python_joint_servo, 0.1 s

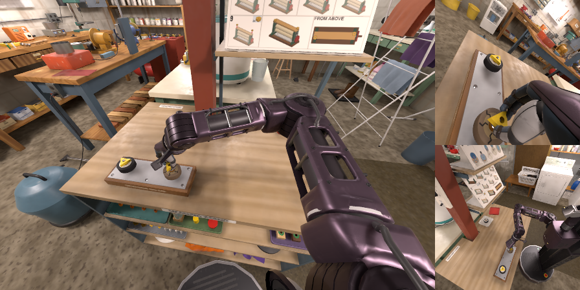R joints 96 27 -92 118 63 -69 62, 453 49 896, 0 0 -100, 81 58 0, 18, tips 13 22 104, 20 55 105, 6 50 106, -8 34 50, -18 34 45. Torso joints 542. Base. Head -15 44. Camera 131 -23 1266, 69 -19 -70, -27 -96 0
arm.servo_j([1.669, 0.475, -1.601, 2.067, 1.092, -1.200, 1.087])
arm.gripper.move(0.018)
arm.move_thumb(0.013, 0.022, 0.104)
arm.move_index(0.020, 0.055, 0.105)
arm.move_middle(0.006, 0.050, 0.106)
arm.move_ring(-0.008, 0.034, 0.050)
arm.move_little(-0.018, 0.034, 0.045)
torso.move(0.542)
base.move(0.000, 0.000, 0.000)
head.move(-0.269, 0.775)

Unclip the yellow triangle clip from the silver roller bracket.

arm.servo_j([1.704, 0.473, -1.610, 2.065, 1.124, -1.191, 1.089])
arm.gripper.move(0.003)
arm.move_thumb(0.014, 0.034, 0.101)
arm.move_index(0.019, 0.052, 0.104)
arm.move_middle(0.005, 0.041, 0.103)
arm.move_ring(-0.008, 0.034, 0.048)
arm.move_little(-0.018, 0.035, 0.044)
torso.move(0.545)
head.move(-0.267, 0.774)
